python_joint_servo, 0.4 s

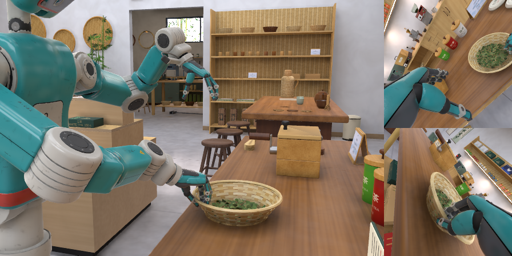R joints 63 6 -94 89 6 -46 67, 344 143 834, 25 24 -94, 67 65 35, 1, tips 12 23 82, 14 35 83, 2 32 81, -9 33 80, -19 32 73. L joints 18 69 28 120 75 -101 19, 296 309 1040, 0 0 -100, -100 0 0, 63, tips 10 8 81, 14 -69 82, 3 -70 83, -8 -70 80, -19 -69 68. Torso joints 345. Camera 532 -556 1111, -28 95 -16, 96 28 0
right.servo_j([1.100, 0.105, -1.649, 1.551, 0.113, -0.807, 1.171])
right.gripper.move(0.001)
right.move_thumb(0.012, 0.023, 0.082)
right.move_index(0.014, 0.035, 0.083)
right.move_middle(0.002, 0.032, 0.081)
right.move_ring(-0.009, 0.033, 0.080)
right.move_little(-0.019, 0.032, 0.073)
left.servo_j([0.306, 1.208, 0.497, 2.097, 1.303, -1.768, 0.336])
left.gripper.move(0.063)
left.move_thumb(0.010, 0.008, 0.081)
left.move_index(0.014, -0.069, 0.082)
left.move_middle(0.003, -0.070, 0.083)
left.move_ring(-0.008, -0.070, 0.080)
left.move_little(-0.019, -0.069, 0.068)
torso.move(0.345)

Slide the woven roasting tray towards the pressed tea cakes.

right.servo_j([1.100, 0.201, -1.644, 1.635, 0.114, -0.797, 1.163])
right.gripper.move(0.000)
right.move_thumb(0.012, 0.046, 0.071)
right.move_index(0.013, 0.022, 0.077)
right.move_middle(0.003, 0.030, 0.079)
right.move_ring(-0.008, 0.029, 0.079)
right.move_little(-0.018, 0.031, 0.073)
left.servo_j([0.307, 1.209, 0.496, 2.098, 1.303, -1.768, 0.338])
